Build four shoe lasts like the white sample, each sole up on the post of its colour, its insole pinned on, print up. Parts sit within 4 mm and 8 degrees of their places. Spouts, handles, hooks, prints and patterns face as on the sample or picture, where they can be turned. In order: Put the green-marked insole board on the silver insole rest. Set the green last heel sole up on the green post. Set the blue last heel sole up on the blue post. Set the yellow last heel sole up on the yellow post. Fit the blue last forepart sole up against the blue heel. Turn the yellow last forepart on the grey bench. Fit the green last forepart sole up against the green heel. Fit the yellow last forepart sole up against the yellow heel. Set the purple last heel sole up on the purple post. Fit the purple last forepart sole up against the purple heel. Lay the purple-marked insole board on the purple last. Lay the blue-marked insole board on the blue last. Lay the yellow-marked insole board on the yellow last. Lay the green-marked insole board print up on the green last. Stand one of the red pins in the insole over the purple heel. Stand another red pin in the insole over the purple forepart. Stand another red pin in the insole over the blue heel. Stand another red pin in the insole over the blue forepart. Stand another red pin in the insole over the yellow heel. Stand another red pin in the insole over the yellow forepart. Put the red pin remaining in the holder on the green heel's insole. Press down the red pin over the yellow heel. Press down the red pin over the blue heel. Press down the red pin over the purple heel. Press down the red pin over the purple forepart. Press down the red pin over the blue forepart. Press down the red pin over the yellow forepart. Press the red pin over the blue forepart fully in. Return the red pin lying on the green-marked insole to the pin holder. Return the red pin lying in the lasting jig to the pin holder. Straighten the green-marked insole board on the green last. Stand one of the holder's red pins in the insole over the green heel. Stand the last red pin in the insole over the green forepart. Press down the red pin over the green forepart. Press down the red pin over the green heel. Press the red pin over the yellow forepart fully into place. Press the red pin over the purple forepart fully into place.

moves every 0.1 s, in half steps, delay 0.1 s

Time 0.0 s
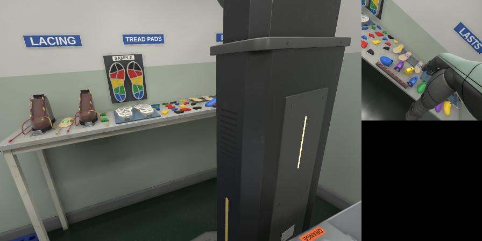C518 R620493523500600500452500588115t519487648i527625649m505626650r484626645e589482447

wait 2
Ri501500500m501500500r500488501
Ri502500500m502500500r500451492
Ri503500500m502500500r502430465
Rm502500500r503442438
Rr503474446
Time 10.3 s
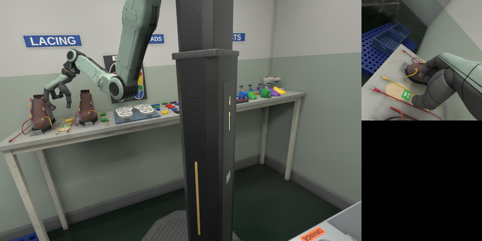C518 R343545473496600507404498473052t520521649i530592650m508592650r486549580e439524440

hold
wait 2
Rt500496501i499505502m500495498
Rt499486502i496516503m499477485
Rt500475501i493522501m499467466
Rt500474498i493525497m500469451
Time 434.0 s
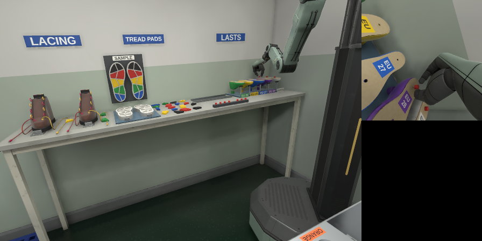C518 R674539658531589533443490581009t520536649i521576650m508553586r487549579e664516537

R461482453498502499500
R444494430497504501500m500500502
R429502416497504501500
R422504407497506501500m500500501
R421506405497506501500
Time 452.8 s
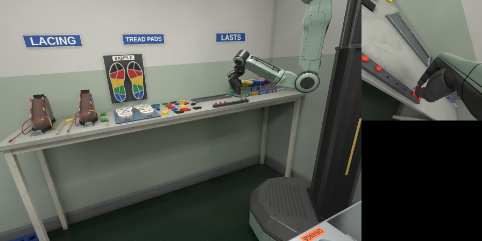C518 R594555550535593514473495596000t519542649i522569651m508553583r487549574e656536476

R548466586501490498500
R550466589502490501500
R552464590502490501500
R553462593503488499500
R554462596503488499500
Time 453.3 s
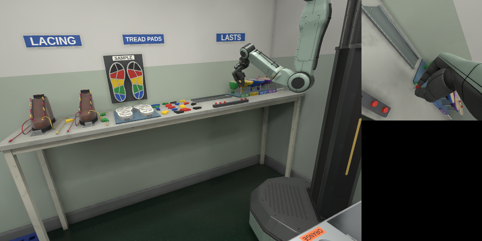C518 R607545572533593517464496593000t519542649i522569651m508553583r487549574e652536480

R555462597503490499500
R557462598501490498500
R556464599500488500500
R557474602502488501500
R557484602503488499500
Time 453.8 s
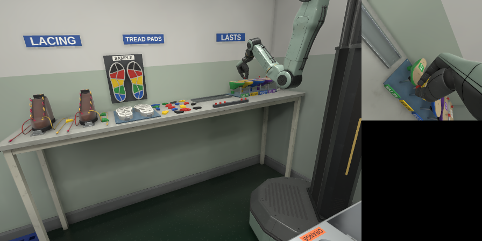C518 R623535599531593520454496589000t519542649i522569651m508553583r487549574e646533499

R560490601503488499500
R560494601502488501500
R559498603502488501500
R557498602502488501500
R553498598502488501500
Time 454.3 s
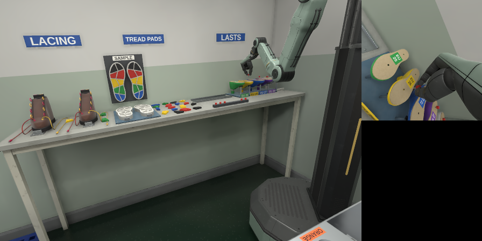C518 R639532628529593524444496583000t519542649i522569651m508553583r487549574e650526520

R548498589503490499500t502506498m500500499r500500499
R537506567503492499500
R523516542
R509524521500498500500
R500528504
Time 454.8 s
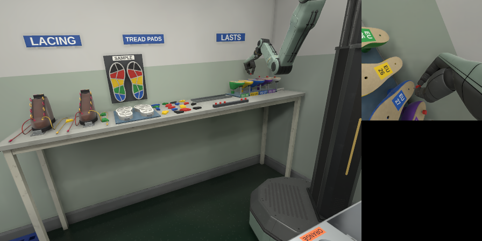C518 R652533649527593527437495578000t520542649i522569651m508553582r487549573e656518536

R496520498
hold
R498502499
hold
hold
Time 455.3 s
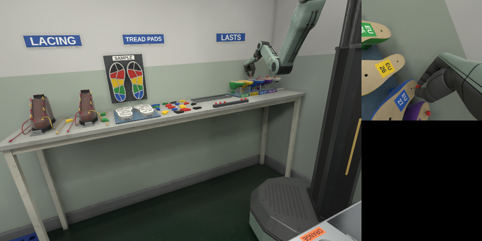C518 R652537650526593527437495578000t520542649i522569651m508553582r487549573e656518535

R500504500502500501500
R502506501504500502500
R503510499504500502500
R500510500
R500510500
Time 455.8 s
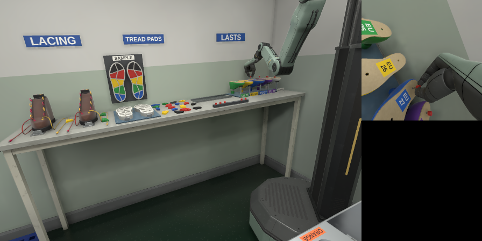C518 R652539650525592529437493578000t520542649i522569651m508553582r487549573e656519534

R498510499
hold
R500502500
hold
hold
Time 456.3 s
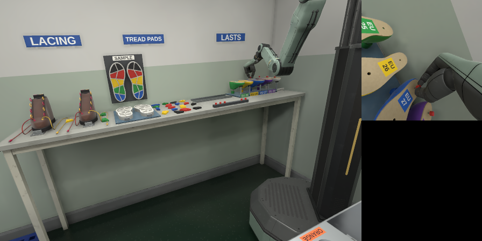C518 R652541650525592529437493577000t520542649i522569651m508553582r487549573e656519533

R500502500
Rt502509498i501491497m500500499
R500504500t502511498i502490497m500500497r500501497
Rt502511497m500500496
R500504500r500501497
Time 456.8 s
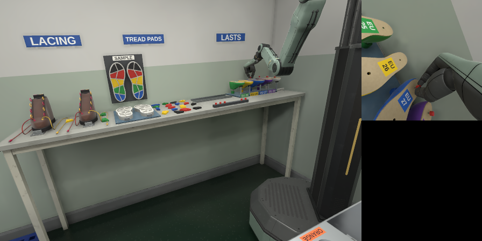C518 R652541650525592529437493577000t520543649i522568651m508553580r487550571e656519533

R500506500m500501497r500501497
hold
hold
R500504500t502507498i501492497m500500499
R500502500t500502499i500497499m500499500
R500500500t500499500i500501500m500500501r500500501
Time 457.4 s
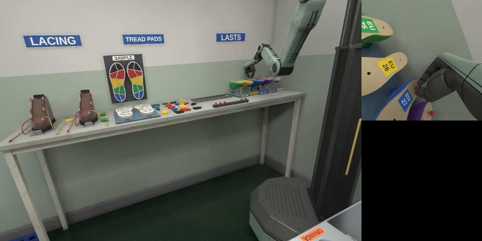C518 R652541650525592529437493577000t520543649i522569651m508554577r487551568e656520533

R500498500m500500501
Ri500501500
Rt500499500i500501500
Rt501497500i500503500
Rt500493500i499507499m500500502r500499503
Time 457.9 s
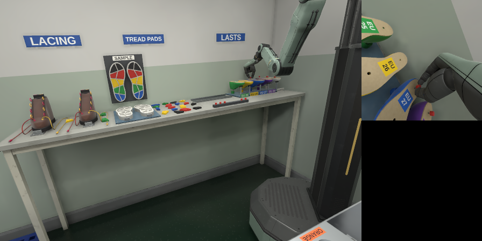C518 R652541650525592529437493577002t520541649i522571651m508554577r487551569e656519533

Rt500495500i499505499r500499506
Rt500498500m500497506r500498508
R500498500i499500500m500499504r500499506
R500486500m500500503r500499505
R498474499m500500503
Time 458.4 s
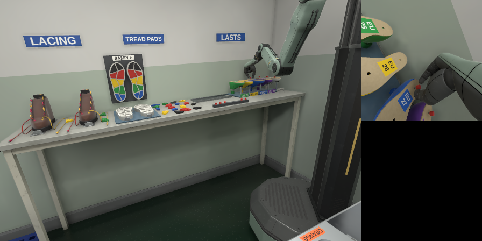C518 R652541650525592529437493577009t520536649i521577650m508552583r487549577e656519533

R492470489m500500503
R483476476
R464488452500502500500m500500503
R447498429m500500503
R434504411498504499500
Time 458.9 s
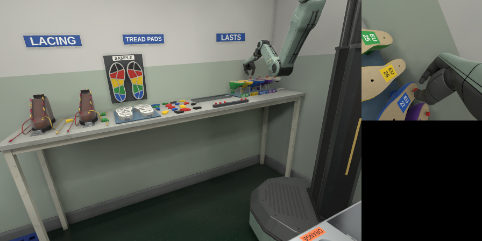C518 R648535644525592529438493578009t520536649i521576650m508552586r487549579e655521530

R429504402m500501502
R427506398498504499500
R427506398
R427506398498504499500
R427510398
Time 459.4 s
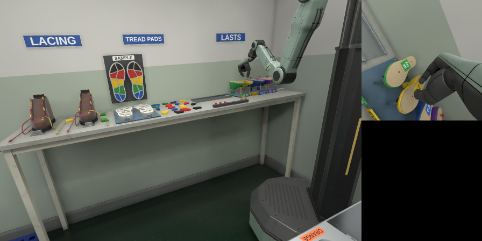C518 R630535621527592528440493580009t520536649i521576650m508553589r487549579e648530510

R426516400497504501500
R426522400
R428526401497502501500
R428528401498504499500
R428528404498504499500
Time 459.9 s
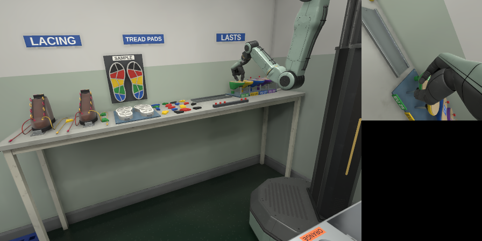C518 R610539593528592527442494582009t520536649i521576650m508553589r487549579e647535490

R432526406
R433526408497502501500
R434526411497504501500
R434526411
R435528412497502501500
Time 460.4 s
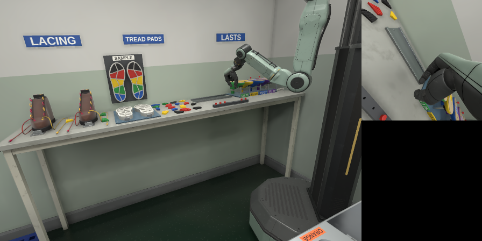C518 R589547565529592525446494584009t520536649i521576650m508553589r487549579e651536480

R435528412497504501500
R434526411
R443526423497502501500
R459528445
R476530469
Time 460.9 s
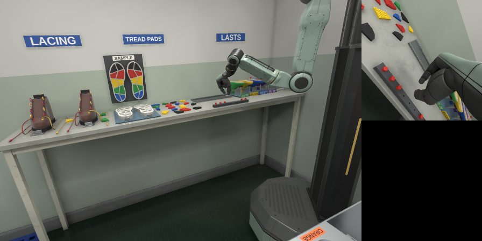C518 R572554541530592525448494585009t520536649i521576650m508553589r487549579e649536479

R490532488
R498526499
R500512500
R500502500
hold
